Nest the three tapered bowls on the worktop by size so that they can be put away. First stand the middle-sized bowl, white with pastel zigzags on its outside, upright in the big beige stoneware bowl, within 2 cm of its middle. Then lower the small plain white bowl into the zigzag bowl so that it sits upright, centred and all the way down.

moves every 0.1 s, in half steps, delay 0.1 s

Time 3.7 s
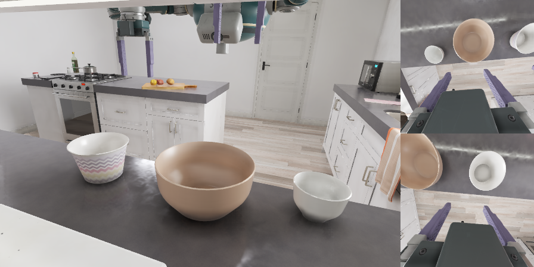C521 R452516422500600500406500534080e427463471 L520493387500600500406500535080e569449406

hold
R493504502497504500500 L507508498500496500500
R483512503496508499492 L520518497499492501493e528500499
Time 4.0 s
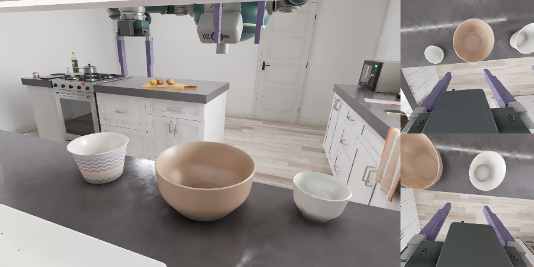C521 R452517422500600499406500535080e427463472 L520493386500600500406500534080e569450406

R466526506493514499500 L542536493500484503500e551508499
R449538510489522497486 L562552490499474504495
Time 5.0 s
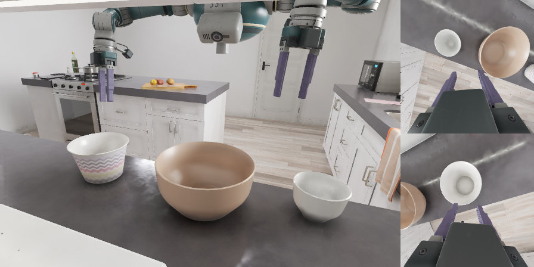C521 R419542427498596471435521573042e420468497 L558528380492600496403492478048e605463417

R442568503483532498500 L583576485499464504500
R453570497483532498500 L583580485499464504495
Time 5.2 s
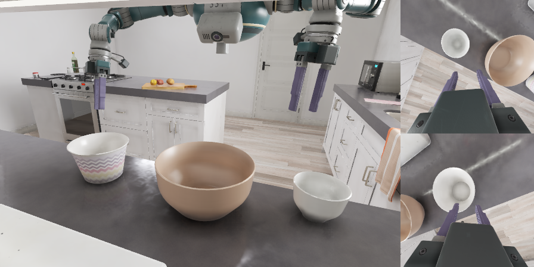C521 R415547428496594467442525578041e421470498 L565534379491600496405490469046e609465420

R470564494486524497500 L579582484497464506500
R487550493490516499500 L576586484497464506495
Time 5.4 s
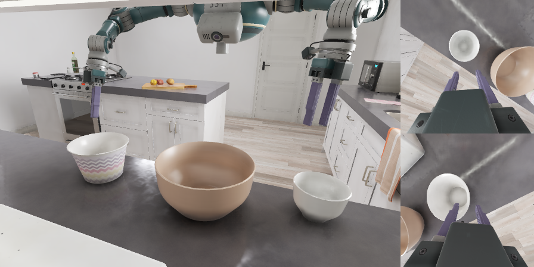C521 R411555427494592462451530582041e422473498 L575544377490599494412488455037e612467423

R496530493 L566588483499464504500e503520511
R500514494499502501497 L555590486499466504500e492528503
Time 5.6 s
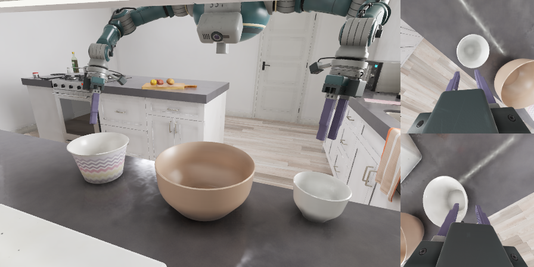C521 R411558426493592461452531582041e422475497 L580551376489599493417487446036e612469424

L534578488499474504500e484530499
L518562493499486501500e480528495
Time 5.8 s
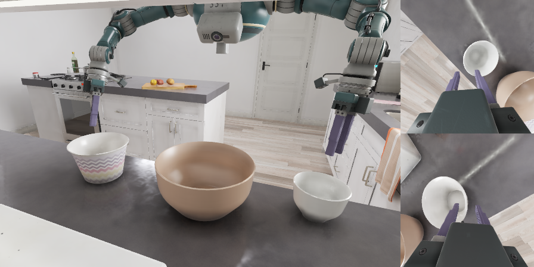C521 R411558426493592461452531582040e422475497 L584561374488599491423485437036e611473424

L506536494497494500500
L501516499499498499497
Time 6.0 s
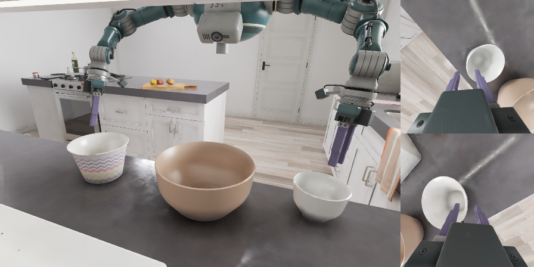C521 R411558426492592461452531582038e422475497 L585564374488599490424485437036e609475424

hold
hold
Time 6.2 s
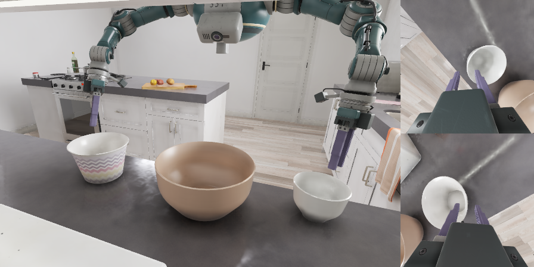C521 R411558426492592461452531582038e422475497 L585564374489599490424485436033e609475424

L499500499
hold
hold
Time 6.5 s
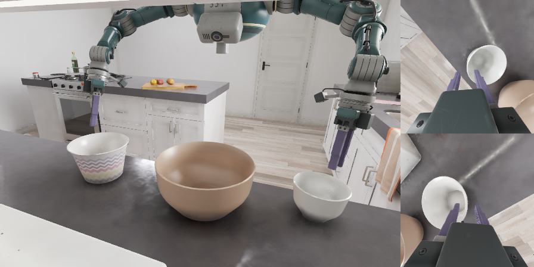C521 R411558426492592461452531582038e422475497 L585564374489599490424485436033e609475423

hold
R503512497
R504526493
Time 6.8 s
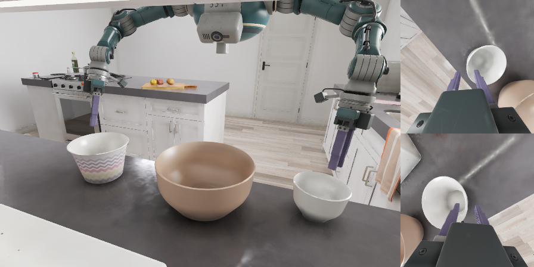C521 R411559426492592461452531582038e423475496 L585564374489599490424485436033e609475423

R510544487
R511554483
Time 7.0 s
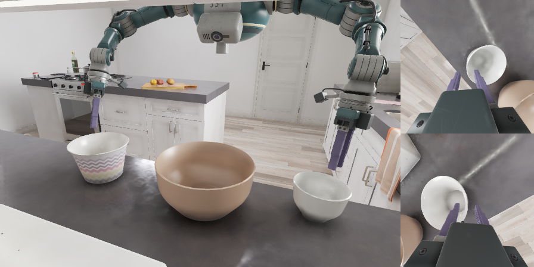C521 R411562425493592461452531582038e424478494 L585564374489599490424485436033e609475423

R514560483
R512556484
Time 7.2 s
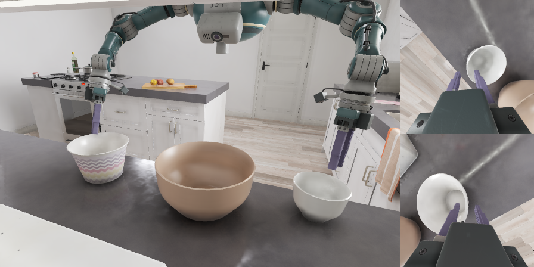C521 R413567423493592461452531582038e426482491 L585564374489599490424485436033e609475424

R510548487
R507534490
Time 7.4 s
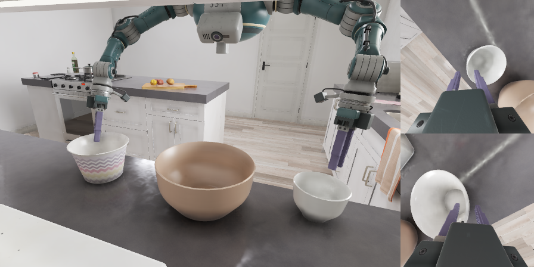C521 R414573422493592461452531582038e429485487 L585564374489599490424485436033e609475424

R503518494
hold
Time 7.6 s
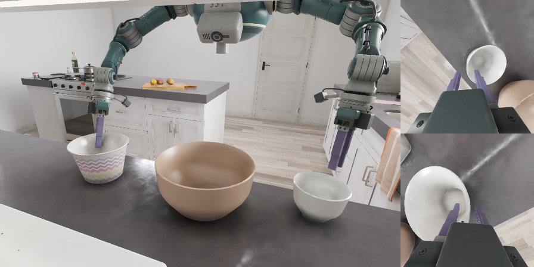C521 R414576421493592461452531582038e430487486 L585564374489599490424485436033e609475424

hold
R500500500500500500463
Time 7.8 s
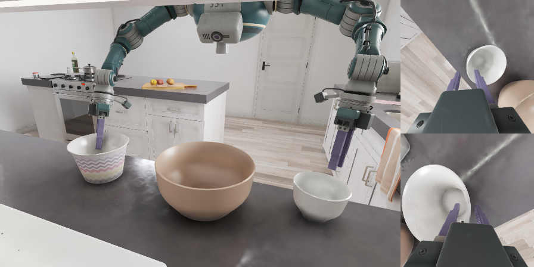C521 R414576421493592461452531582038e431487486 L585564374489599490424485436033e609475423

hold
hold
hold
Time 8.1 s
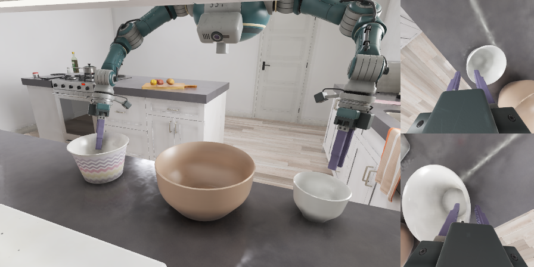C521 R414576421493592461452531582025e431487486 L585564374489599490424485436033e609475423

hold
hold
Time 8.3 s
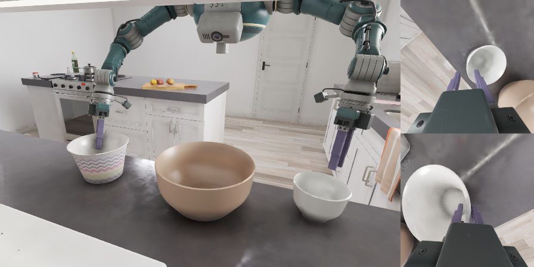C521 R414576421493592461452531582010e431487486 L585564374489599490424485436033e609475423

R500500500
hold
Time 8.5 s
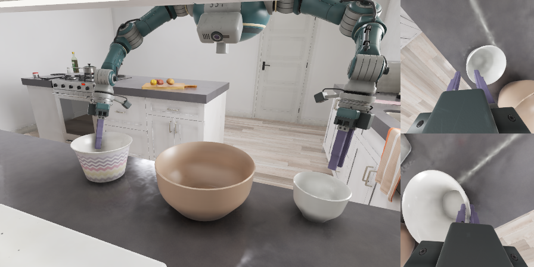C521 R414576421493592461452531582009e431487486 L585564374489599490424485436033e609475423

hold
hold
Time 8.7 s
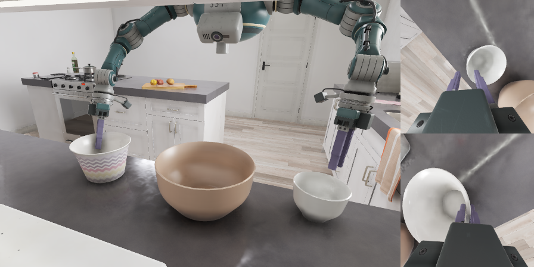C521 R414576421493592461452531582010e431487486 L585564374489599490424485436033e609475423

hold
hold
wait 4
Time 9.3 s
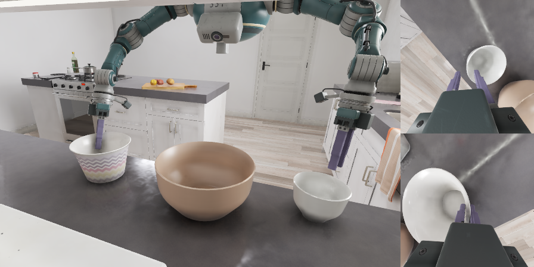C521 R414576420493592461453531582008e431487486 L585564374489599490424485436033e609475423

hold
hold
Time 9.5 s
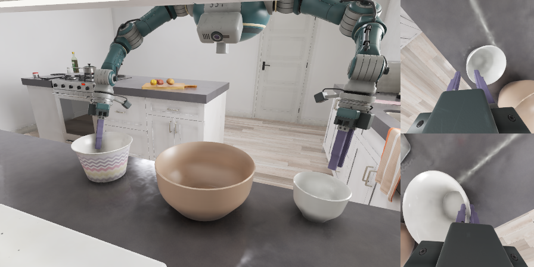C521 R414576420493592461453531582007e431487486 L585564374489599490424485436033e609475423

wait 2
R499484501
R499464501
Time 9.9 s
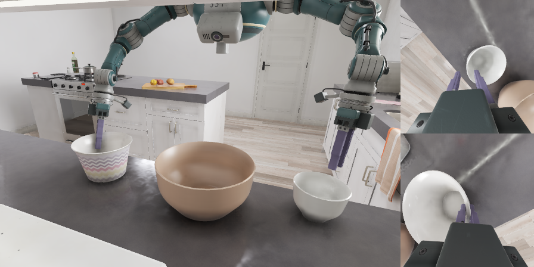C521 R414576421493592461453531582007e430486486 L585564374489599490424485436033e609475423

R503430494
R507404493
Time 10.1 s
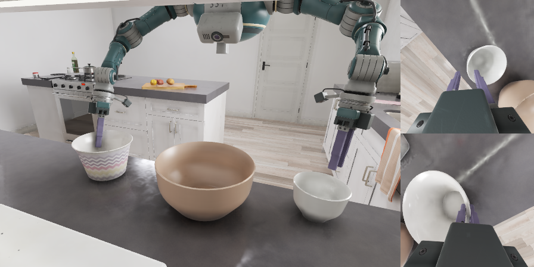C521 R414572421492592462452529583007e427483488 L585564374489599490424485436033e609475424

R518390490 L500500500
R531386485
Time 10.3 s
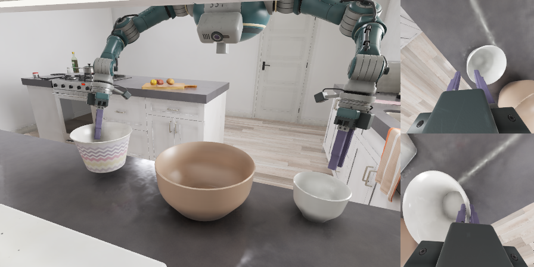C521 R415562421492592462452529583007e424478492 L585564374489599490424485436033e609475424

R550394476
R566406469
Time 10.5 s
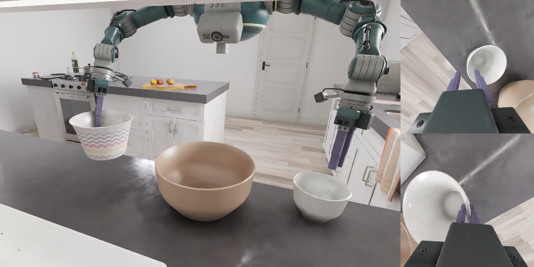C521 R419552419492592462452529583007e422474493 L585564374489599490424485436033e609475424

R584424461
R597444457
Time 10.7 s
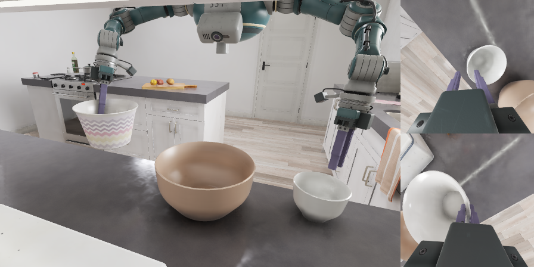C521 R426543416491592462452529583007e422473491 L585564374489599490424485436033e609475424

R607466455
R611478454
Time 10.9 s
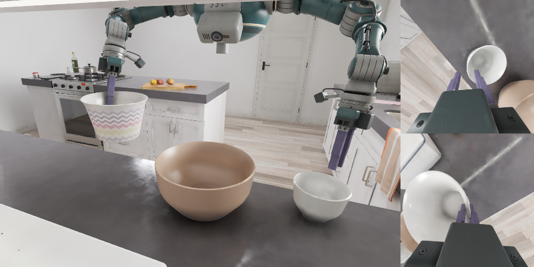C521 R435538412491592462452529583007e424474485 L585564374489599490424485436033e609475424

R611492454e534518430
R611500454
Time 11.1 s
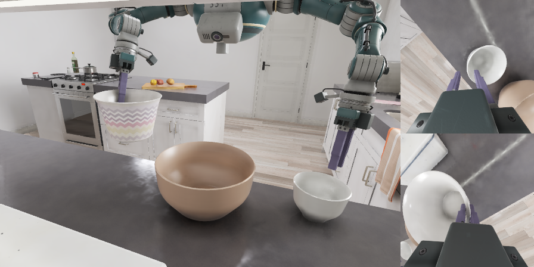C521 R449537406491592462452529583007e428476478 L585564374489599490424485436033e609475424

R608504454497500497500
R609504455
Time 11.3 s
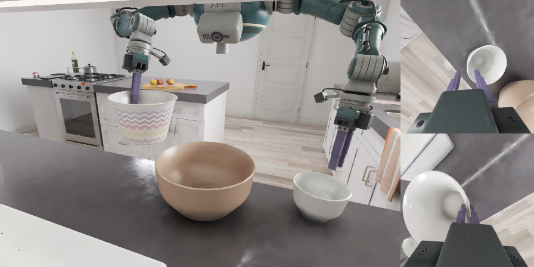C521 R457538403491592462452529583007e433479470 L585564374489599490424485436033e609475424

R611502454
R609502455
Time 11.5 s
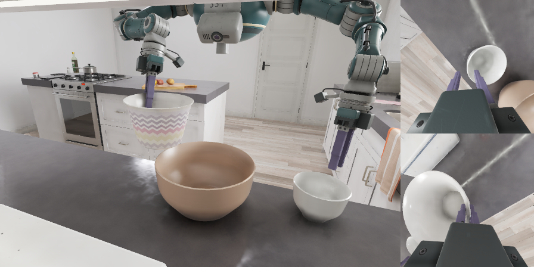C521 R471538397491592462453529583007e440480462 L585564374489599490424485436033e609475424

R605504457
R595502461
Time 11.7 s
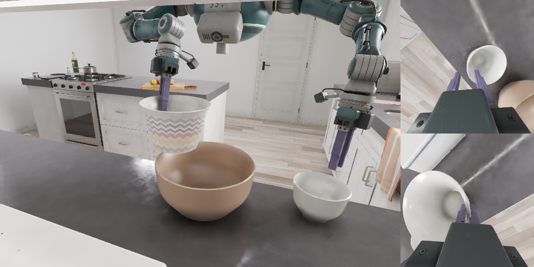C521 R479539394491592463453529583007e449481456 L585564374489599490424485436033e609475424

R574500469
R550500479
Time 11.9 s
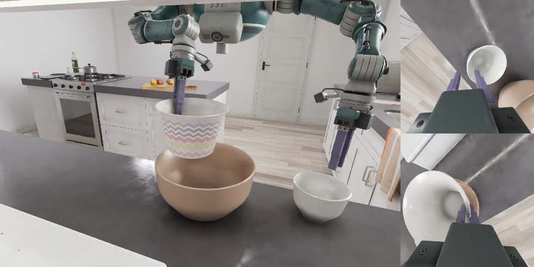C521 R490540390491592462453529583007e456481452 L585564374489599490424485436033e609475424

R527500490
R510498496
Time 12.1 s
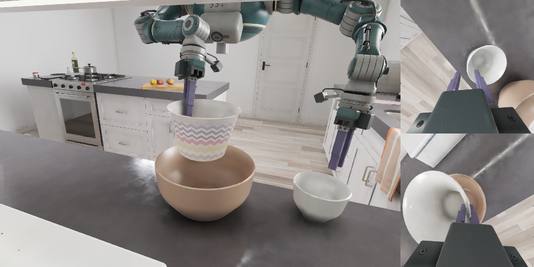C521 R493540389492592462452530583007e459481451 L585564374489599490424485436033e609475424

hold
hold
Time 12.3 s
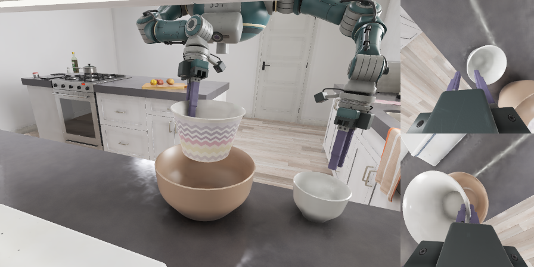C521 R493540389492592462452530583007e459481451 L585564374489599490424485436033e609475424

R500496497497500497500
R500498497
R498510496
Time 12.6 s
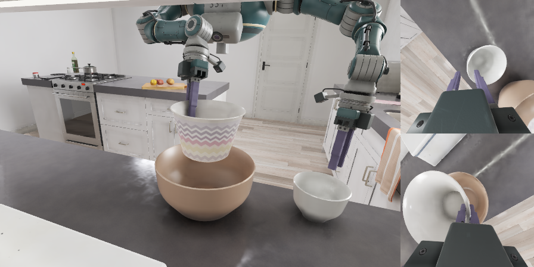C521 R493540388492592462453530583007e459482451 L585564374489599490424485436033e609475424

R497528494
R497550494
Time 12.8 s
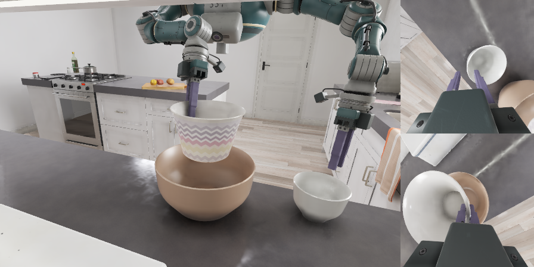C521 R493542388492592462453531583007e459482451 L585564374489599490424485436033e609475424

R497566492
R498578496
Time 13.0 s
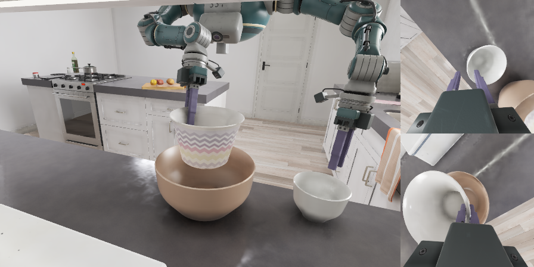C521 R492547387492592462453530583007e461485452 L585564374489599490424485436033e609475424

R498586496
R501586499
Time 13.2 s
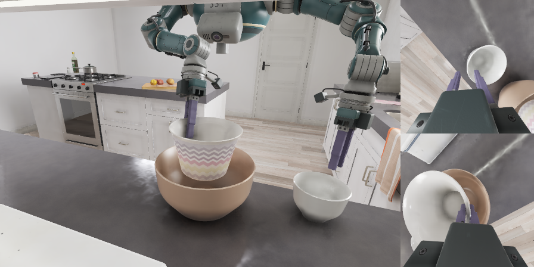C521 R492556387492592462453530583007e465488453 L585564374489599490424485436033e609475424

R501578499
R500562500
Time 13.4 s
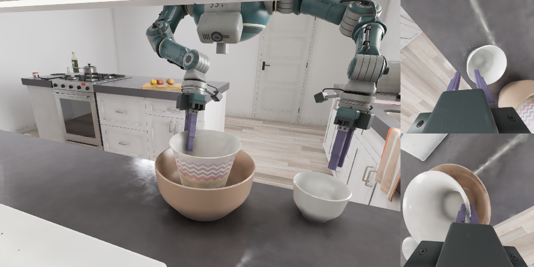C521 R492565387492592462453530583007e469490453 L585564374489599490424485436033e609475424

R501546499
R501532499
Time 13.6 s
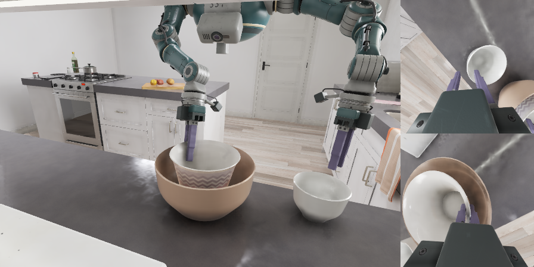C521 R492571387492592462453531583007e473491454 L585564374489599490424485436033e609475424

R503522497
R500510497
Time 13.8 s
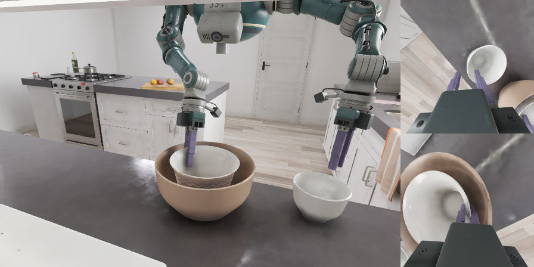C521 R492574387492592462453531583007e476492454 L585564374489599490424485436033e609475424

hold
hold
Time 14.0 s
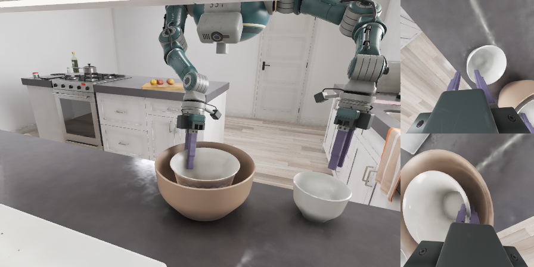C521 R492574387494592461453532582007e476492454 L585564374489599490424485436033e609475424

R500498500499500499500
hold
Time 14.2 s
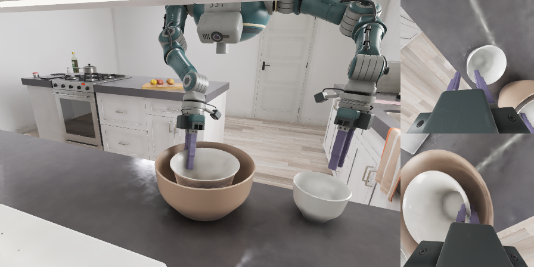C521 R492574387494592461453532582007e475492454 L585564374489599490424485436033e609475424

hold
hold
